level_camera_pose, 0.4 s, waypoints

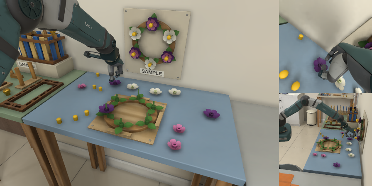R -108 382 736, -7 100 2, 36 0 93, 9, tips 18 30 106, 18 64 108, 7 44 75. Base. Camera 407, 1 52 85, 100 -2 0
R473596434493600502536500593009t500500500i500500500m500500500 B500500500

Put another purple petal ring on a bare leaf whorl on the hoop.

R473601434494600503536500593009
